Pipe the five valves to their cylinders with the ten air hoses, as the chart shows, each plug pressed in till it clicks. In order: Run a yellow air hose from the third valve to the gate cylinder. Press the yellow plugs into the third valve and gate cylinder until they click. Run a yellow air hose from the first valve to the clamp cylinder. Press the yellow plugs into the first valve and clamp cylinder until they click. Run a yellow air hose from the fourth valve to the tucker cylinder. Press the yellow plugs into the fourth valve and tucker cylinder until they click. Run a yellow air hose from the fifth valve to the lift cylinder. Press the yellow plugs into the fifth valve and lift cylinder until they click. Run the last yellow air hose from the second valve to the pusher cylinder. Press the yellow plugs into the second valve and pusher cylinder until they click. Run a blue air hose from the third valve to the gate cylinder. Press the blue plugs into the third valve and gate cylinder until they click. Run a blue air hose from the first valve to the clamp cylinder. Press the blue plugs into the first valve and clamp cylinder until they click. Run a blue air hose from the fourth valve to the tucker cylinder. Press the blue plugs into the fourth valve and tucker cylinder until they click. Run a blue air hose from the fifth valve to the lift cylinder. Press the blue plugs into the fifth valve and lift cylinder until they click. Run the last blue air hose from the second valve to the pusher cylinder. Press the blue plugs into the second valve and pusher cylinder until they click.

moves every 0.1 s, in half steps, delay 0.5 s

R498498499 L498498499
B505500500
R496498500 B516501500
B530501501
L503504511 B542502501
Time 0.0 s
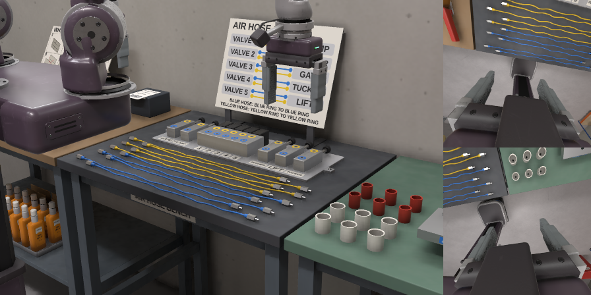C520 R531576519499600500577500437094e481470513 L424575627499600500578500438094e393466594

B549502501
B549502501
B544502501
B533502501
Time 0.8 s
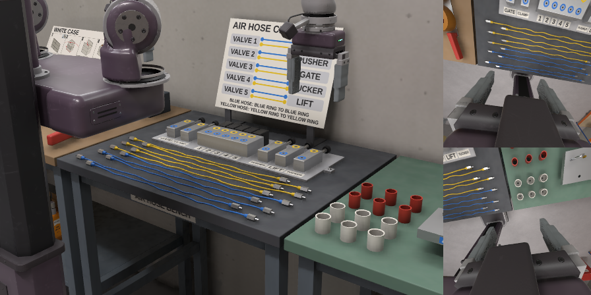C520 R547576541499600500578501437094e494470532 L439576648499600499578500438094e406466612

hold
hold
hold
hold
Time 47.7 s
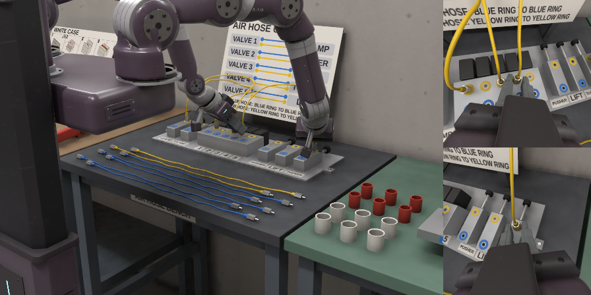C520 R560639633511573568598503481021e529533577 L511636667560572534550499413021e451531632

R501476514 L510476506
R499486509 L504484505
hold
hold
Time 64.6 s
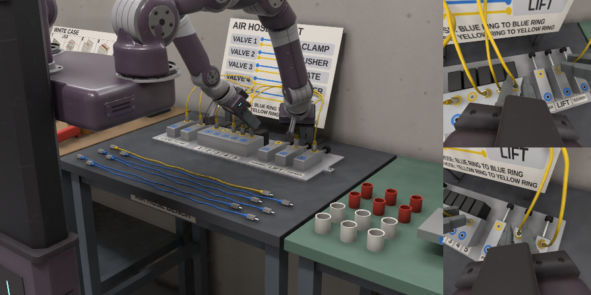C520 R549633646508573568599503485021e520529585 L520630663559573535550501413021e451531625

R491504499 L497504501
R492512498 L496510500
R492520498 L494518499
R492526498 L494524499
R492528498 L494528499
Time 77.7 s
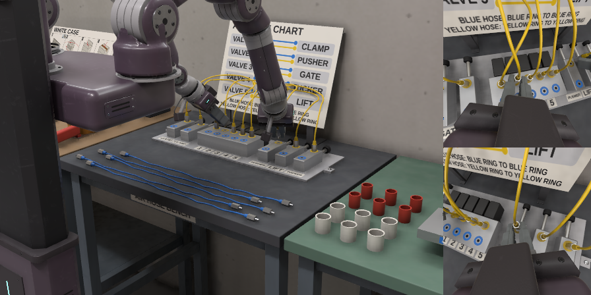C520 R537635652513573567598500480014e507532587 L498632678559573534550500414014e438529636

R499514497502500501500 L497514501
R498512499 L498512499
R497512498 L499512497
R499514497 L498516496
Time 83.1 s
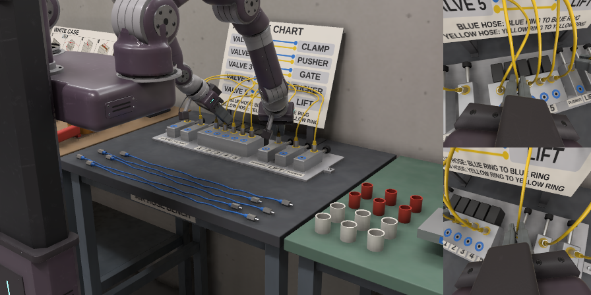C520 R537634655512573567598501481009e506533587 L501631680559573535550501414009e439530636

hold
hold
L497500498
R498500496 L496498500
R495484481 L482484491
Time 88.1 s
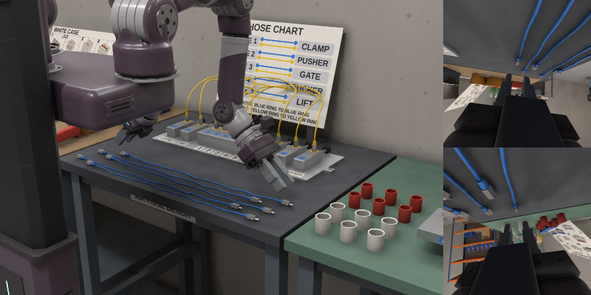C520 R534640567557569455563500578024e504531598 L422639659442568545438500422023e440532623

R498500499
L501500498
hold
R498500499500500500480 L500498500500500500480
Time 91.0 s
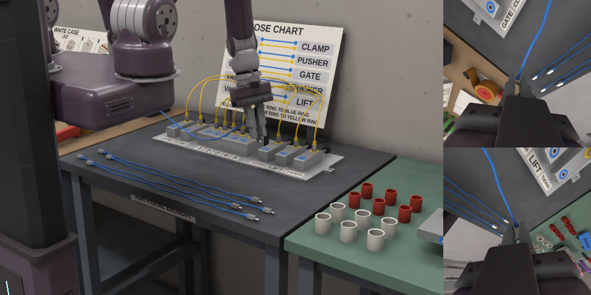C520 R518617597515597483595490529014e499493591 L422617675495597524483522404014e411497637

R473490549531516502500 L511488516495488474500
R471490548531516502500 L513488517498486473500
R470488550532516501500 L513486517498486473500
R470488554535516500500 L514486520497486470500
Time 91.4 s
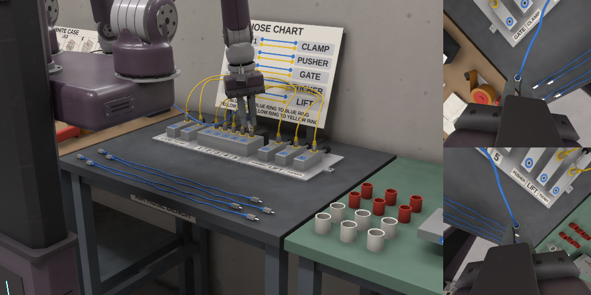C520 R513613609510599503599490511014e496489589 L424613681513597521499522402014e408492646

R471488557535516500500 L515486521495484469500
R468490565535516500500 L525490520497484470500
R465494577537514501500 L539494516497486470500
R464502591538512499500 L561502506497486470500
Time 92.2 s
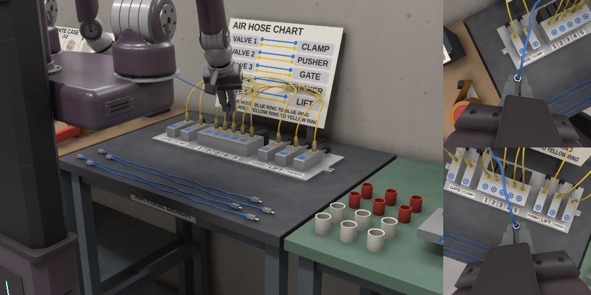C520 R501608633515588545598493481014e482493583 L431609690547585523527510404014e400493658

R517562538 L537564520
R512556519503502499500 L518558513
R506546506 L505550503
R503536499 L501542498
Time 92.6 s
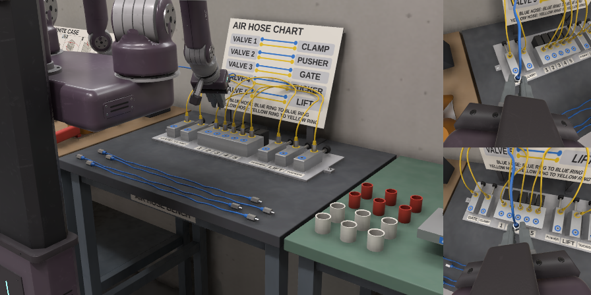C520 R494613653520576562596498471014e477504592 L446613692561575526538501408014e406502661

R502528497 L501532498
R502516497 L501516498
hold
hold
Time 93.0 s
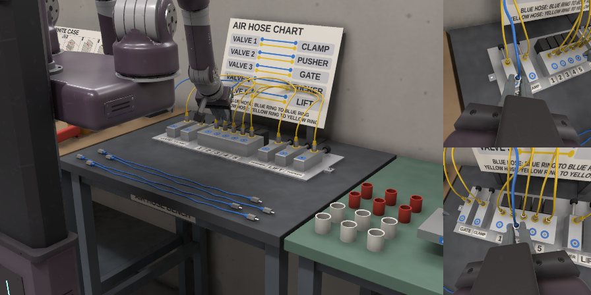C520 R497626664521573565595500469014e478519599 L456627697563573526539499408014e413518664

L500498496
hold
hold
hold
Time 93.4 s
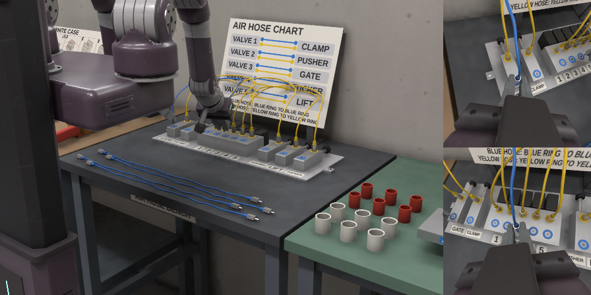C520 R497633664521573565595500469014e479526600 L456634697563573526539500408014e413525665

hold
R502498497 L500496496
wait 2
L501498498
R501502498502500501500 L501502498
R504508498504500500500 L499506497501500498500
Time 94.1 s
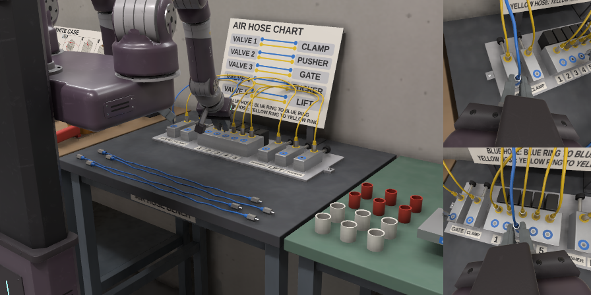C520 R497633664521573565595500469014e479526600 L456634697563573526539500408014e414525665

R505512496 L500508496
R500512496502500501500 L500510496
R499512497 L499512497
R500514496 L499514497
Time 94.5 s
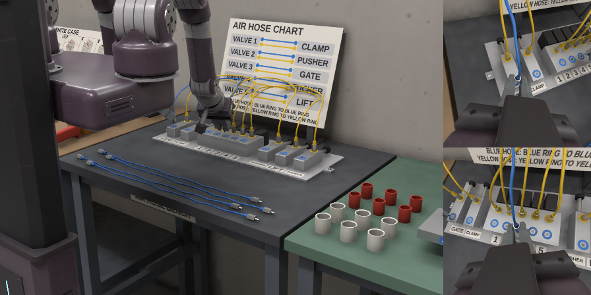C520 R498633664521573565595500469014e479526600 L456634697563573526539500408014e414525665

R500516496 L499516495
R500516496 L499516495
R499512497 L500510496
R499504497 L499502497
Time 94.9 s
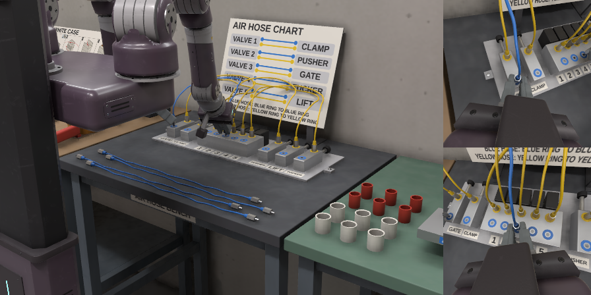C520 R498636664521572566595501469014e479529600 L456636697563572527539500408014e414527666

R501500498 L499500497
L499498497
hold
hold
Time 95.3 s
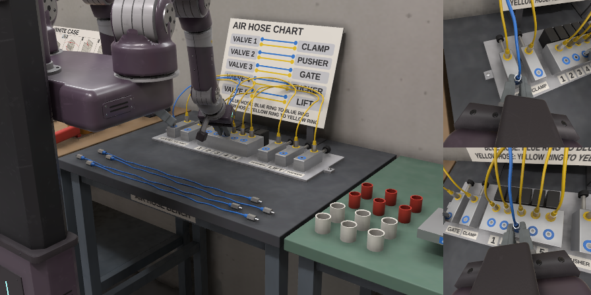C520 R498637663521571568595501469014e480531600 L456638697565571528539501408014e413530666

R499500497500500500510 L499498497500500500510
R499500497500500500507 L499498497500500500507
hold
hold
R502490501 L504490498
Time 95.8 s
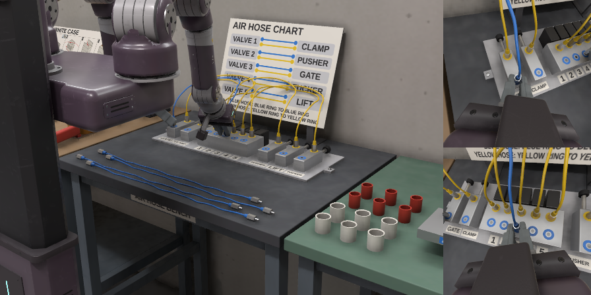C520 R498637664521572566595501469014e480530600 L456638697564572527539500408014e414529666

R505476508498500499500 L513478501
R506470513497500501500 L517472503499500502500
R506474510 L516474505
R505482508 L511484502
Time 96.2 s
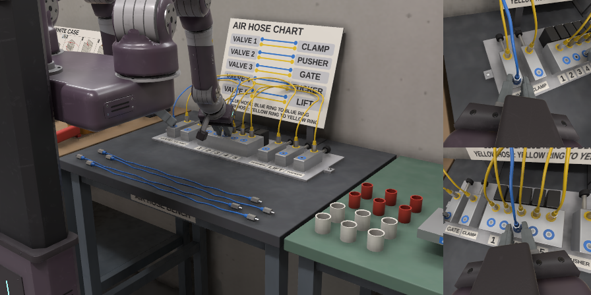C520 R498637664521572566595501469021e480530600 L456638697564572527539500408021e413529666

L505492499
R501496498
hold
R499498497
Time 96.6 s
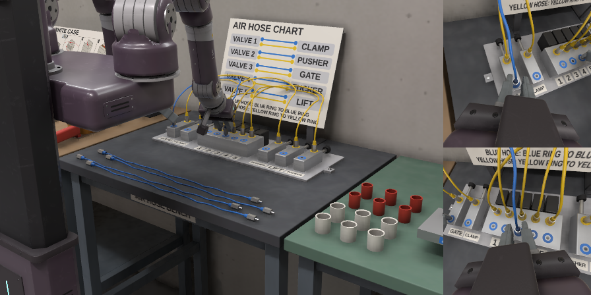C520 R499633666521573566595501469021e480527601 L458634697563573526539500408021e415525665

L499498497
R501498498 L499498502
R501498498500500500480 L499498502500500500480
hold
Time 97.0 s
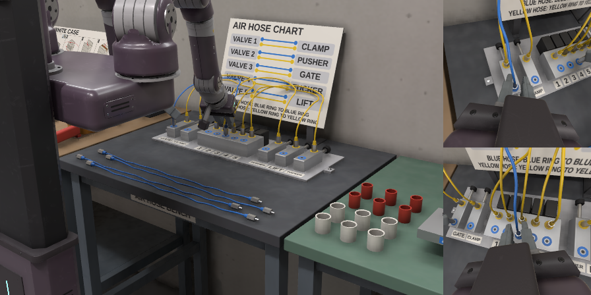C520 R500631667520573565595501469021e480526601 L459632698563573526539500408021e416524665

hold
hold
hold
R498500496 L499500495
R497504493 L499502495
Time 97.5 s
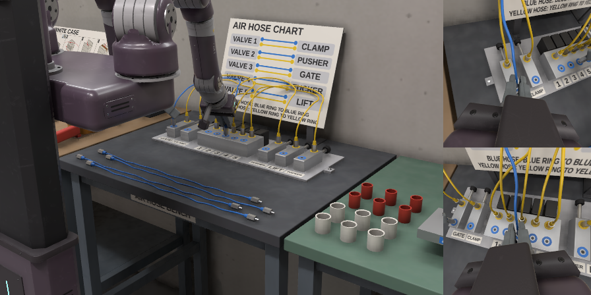C520 R500631667521573565595501469009e480526601 L459632698563573526539499408009e416524665

R495510492 L498510492
R496520491 L496518491
R496524491 L496524491
R497528493 L499526495
L500526496
L500520496
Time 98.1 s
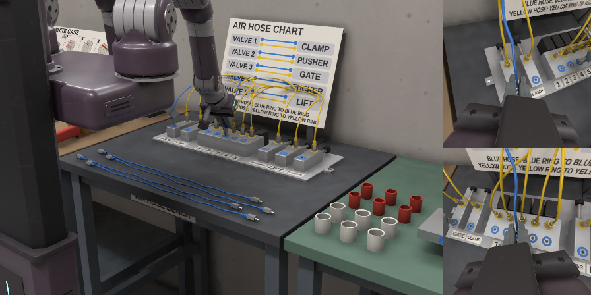C520 R500631667521572566595501469009e480526601 L459632698563573527539500408009e415524665

R500510496 L500510496
R499502497 L500502496
R501498498 L499496497
R501494498 L499494497
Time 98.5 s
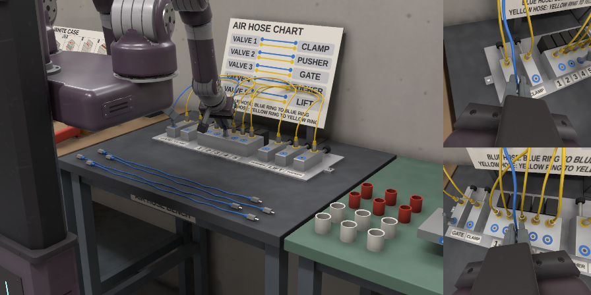C520 R499632666521571567595501469009e480528601 L459634698564572527539500408009e415526665

L499492497
R499492497
hold
hold
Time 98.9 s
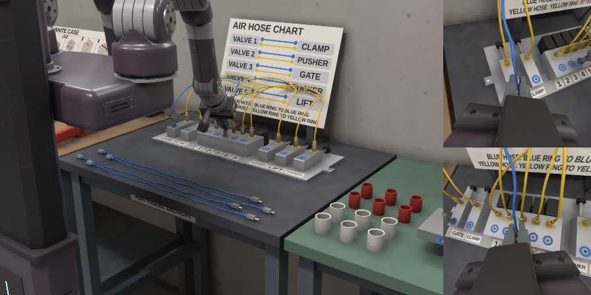C520 R499632667520573565595501469009e480527601 L459634698563573526539499408009e416525665

hold
hold
R498490496 L497494493
R499488495 L496492495
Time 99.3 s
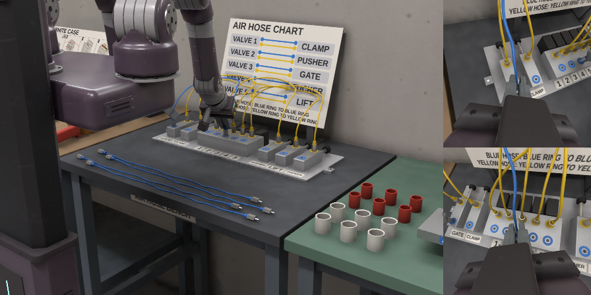C520 R499632667520573565595501469009e480526601 L459633698563573526539499408009e416525665

hold
hold
hold
R499494497500500500516 L499494495500500500516
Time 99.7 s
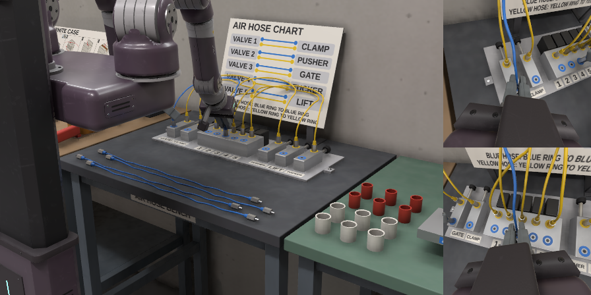C520 R499632667520573565595501469009e480526601 L459633698563573526539499408009e416524665

hold
hold
R499502495 L499502497
R497492486 L491492495500498500500
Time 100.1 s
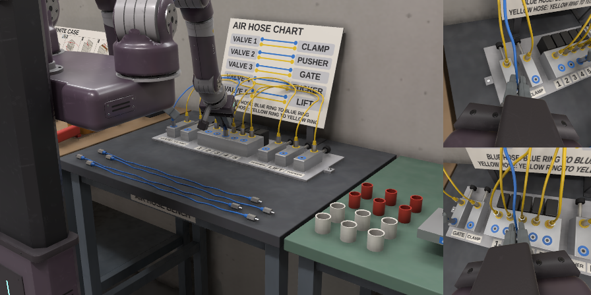C520 R499631667520573565595501469008e480525601 L459633698563573526539499408008e415524665

R492474470 L473474486502494501500
R488462453496496500500 L458462480501496505500
R490462443487488499500 L455458478501502514500
R495470441479482497500 L456466476500508523500
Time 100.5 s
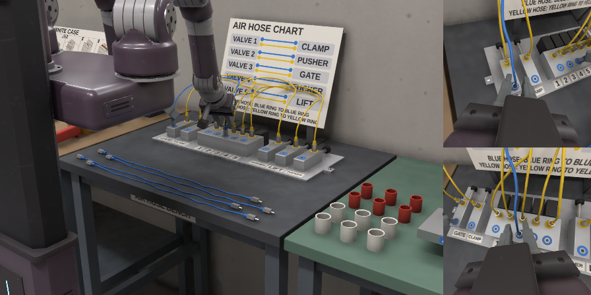C520 R499631667520573565595501469024e480525601 L459632698563573526539499408024e415524665

R503478441473480495500 L461476476499512529500
R507488441470478496500 L466484479498516531500
R511494439470478496500 L467490480498516531500
R514496438468480495500 L467494478498516531500
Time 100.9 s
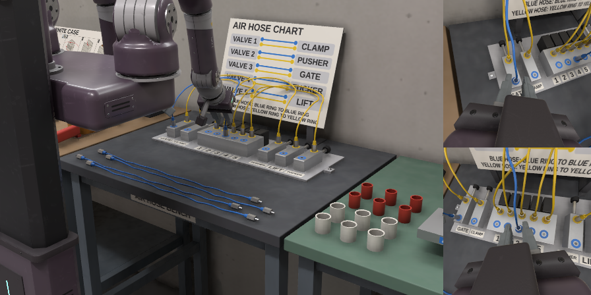C520 R498626661520574564595500470024e479519598 L454628696561574528541500409024e413518664

R515498437468480495500 L468494476499518532500
R513498435468478495500 L468494476500520531500
R515498437468480495500 L468496476500520531500
R514500438468480495500 L468496479499520532500
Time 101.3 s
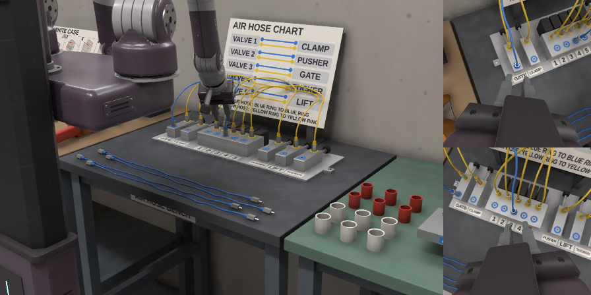C520 R497621649513584553599493485024e482508594 L445622691548585523533507406024e411507661

R514500438466480494500 L467498478499518532500
R514500438467480492500 L467498478502518532500
R514500438468478490500 L468496476502520532500
R512498437470478491500 L466496475502520532500
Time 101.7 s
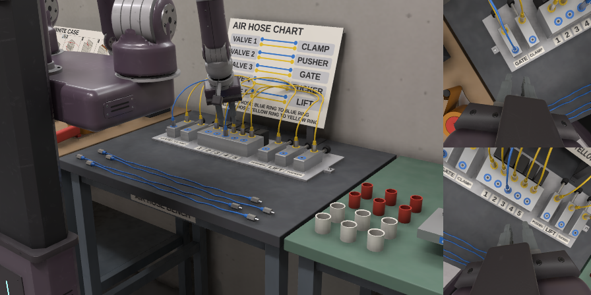C520 R500620636510593535599488503024e485502591 L438621687531594517518512402024e413501658

R512498437470480491500 L466498475502520532500
R513500435468480490500 L466498475502520532500
R514500438467480489500 L466498475502520532500
R514502438469480489500 L468500476504520533500
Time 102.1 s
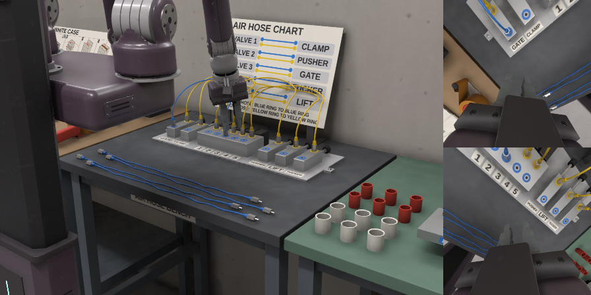C520 R504620624511598514597487521024e487498592 L431621683511598514501514401024e417498656

R512504437470480487500 L468504476505520531500
R512508437470480487500 L466508475505520531500
R512514437469480486500 L467512478507520532500
R513522440470480484500 L468518479509520531500
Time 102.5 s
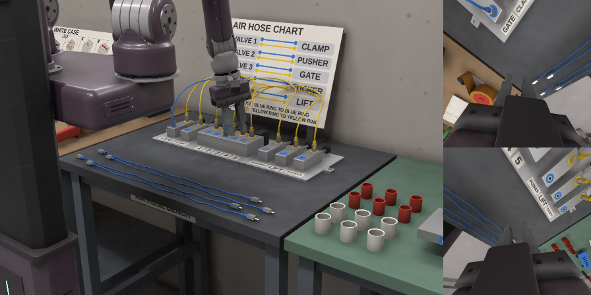C520 R507620609517598492590487542024e487498591 L423620677488598515481513403024e422496653

R512526444473478484500 L468524479509520531500
R510530445473478484500 L471530478509522531500
R508536447473480484500 L471534478510520529500
R509538450474482482500 L472536481511520528500
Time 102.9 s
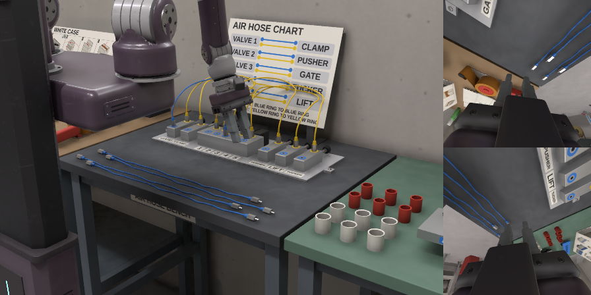C520 R509621598527594477582490556024e486501592 L417621673471593520466510407024e427499650

R508538451476482481500 L474538482511518528500e545580487
R506536455483488485500 L476538481510514522500
R506534459489496491500 L478534482507508511500
R504524470 L482522487504504505500
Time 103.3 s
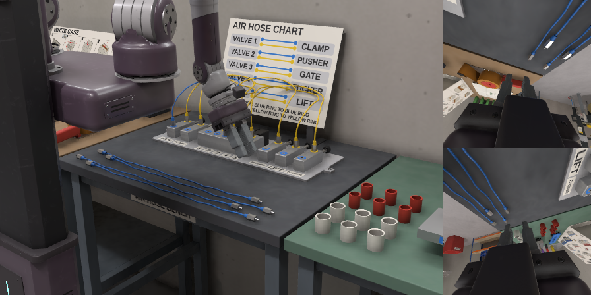C520 R512627586542583463572495570024e483511595 L411626669454583532450505414024e435509647

R502510485 L492510493
R499502495
hold
L498498499
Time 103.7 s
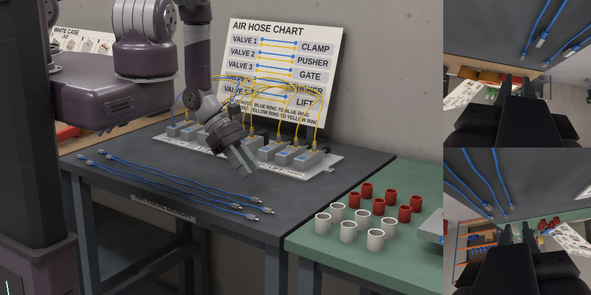C520 R515635576555571456563499578024e481525597 L405635666444570544438500421024e444526644

hold
hold
R500502500 L500500500
R500504500 L500502500
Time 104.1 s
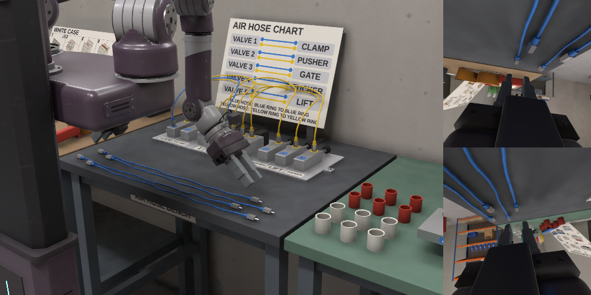C520 R515639572557569455563500578024e482530597 L403638664443568546437500422024e445531643

hold
hold
L498498499
hold
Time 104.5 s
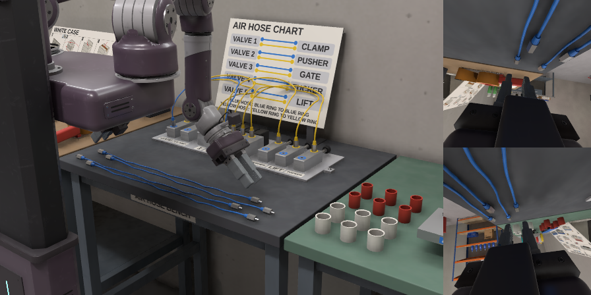C520 R515639572557569455563500578024e482530597 L403638664443568546437500422024e445531643

R501510498500502500496 L500510500500500500496
R504534500 L502532504
R506546501 L504544505
R503540502 L503540502
R499526502 L500526500
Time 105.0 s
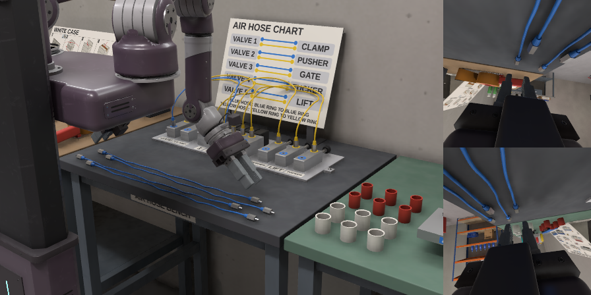C520 R515639572557569455563500578024e482530597 L403638664443568546437500422024e445531644

R497512498 L499512497
R497504498 L499504497
hold
hold
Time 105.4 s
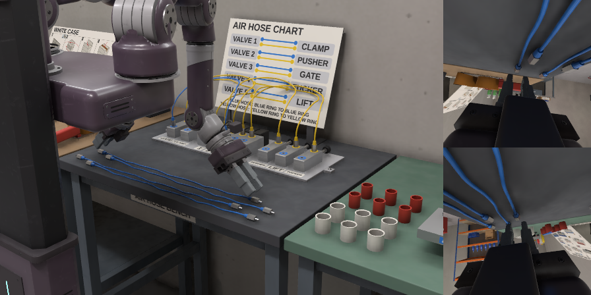C520 R516646573556569454563500577020e483537597 L404644665443568546437500422020e445537644

R501498498500500500480 L500498500500500500480
hold
hold
hold
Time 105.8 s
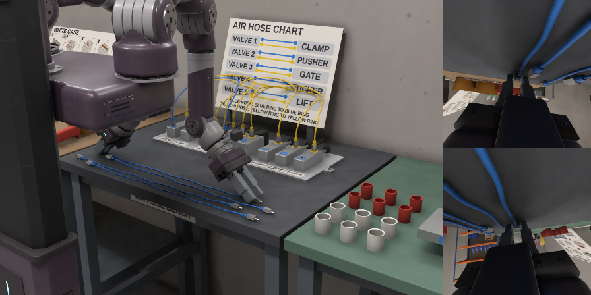C520 R516649573556569454563500577020e483540598 L404648665443568546437500422020e445541644

R498496499 L499496497
R496478500 L500480496
R495456501502500501500 L502458497499498497500
R493438508507502504500 L505440499497494489500
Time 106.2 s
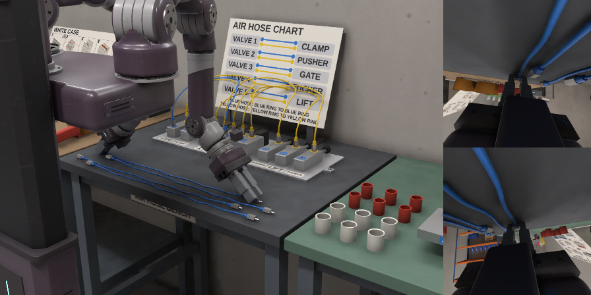C520 R516649573556569454563500577014e483540597 L404648666443568546437500422014e445541644

R491428515514502508500 L506430501494492483500
R489432526518504513500 L507436509491490476500
R488442535521508515500 L509446517490488471500
R490454540525510517500 L510456522489486468500
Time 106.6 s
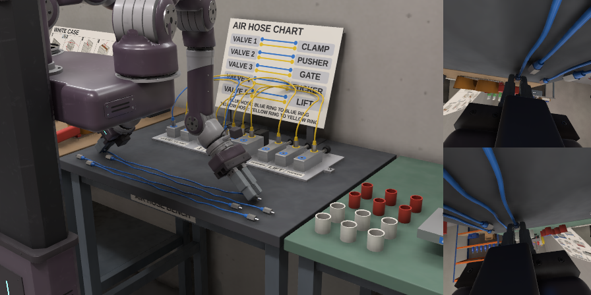C520 R516646573556569454563500578014e482539598 L404646665443568546437500422014e445539644

R491462542526510518500 L509464524489486468500
R490466540526512518500 L510466522490486466500
R490468540526516518500 L510466522490486466500
R490468540526516518500 L510468522489486468500
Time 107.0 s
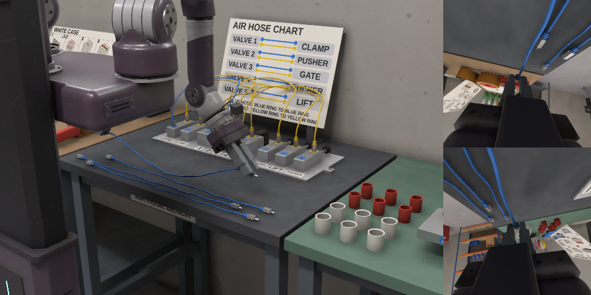C520 R514632578550578462565496576014e482520595 L406632667452579539442506419014e440521647

R490468540527518516500 L511470521489486468500
R490470543528520515500 L513470522492488467500
R489474545528520515500 L513472522492488467500
R487476546528520515500 L516474519491488469500
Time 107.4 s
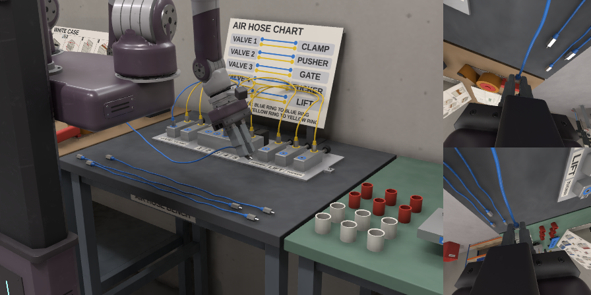C520 R511624587536590474572491569014e485506590 L408624672470591529453512412014e426504651

R487478548527520514500 L519476518490488471500
R487480553527522514500 L523478521490488471500
R486482555528522512500 L526480523491488472500
R487484557529524510500 L529484522491488472500
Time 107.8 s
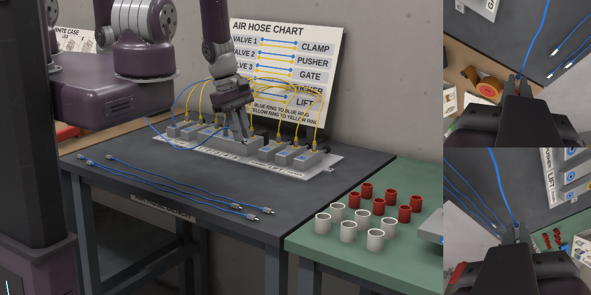C520 R509618597523597489582487556014e487496586 L411618677491597520466516407014e413495653

R484486558529524510500 L530484520491490472500
R483488555529522510500 L528486519493490473500
R486488555529524510500 L528486519493490473500
R487488553530524509500 L526486518493490473500
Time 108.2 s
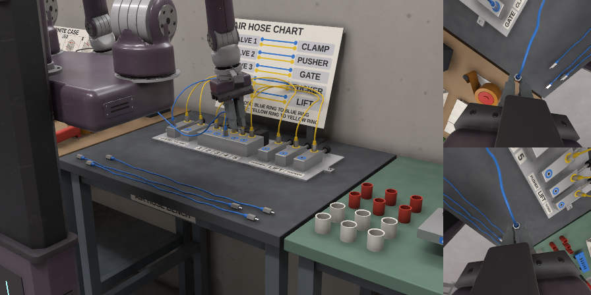C520 R506613608513599506591486539014e488490585 L415613682511598513478515404014e404491652

R485488552528524508500 L526486518492490474500
R484488551529524506500 L528488515494490475500
R481490551529524506500 L531492511494490475500
R477492558529522506500 L540494503494490475500
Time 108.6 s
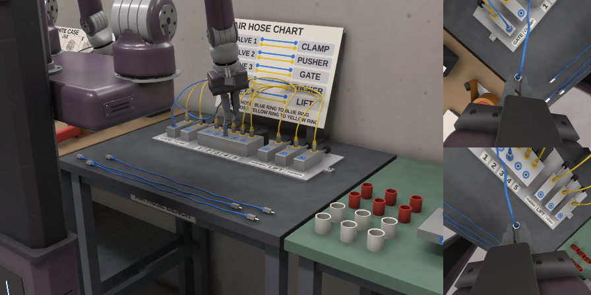C520 R502611621508597524597487520014e488489585 L421611687530595509489513401014e399492653

R469496568527522505500 L555496493494492478500
R456502578526522504500 L573502479495492481500
R445506584524520503500 L589508465495492481500
R440510588524520503500 L597512458495492481500
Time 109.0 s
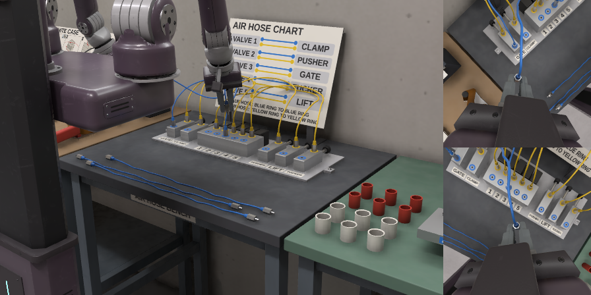C520 R499609632509590542599490499014e484491584 L427608691547588507498509400014e396495656

R443516587524518503500 L595516459494492483500
R466534580518512501500 L586534477497496486500
R490552571509506501500 L573554499
R508560553 L553564513
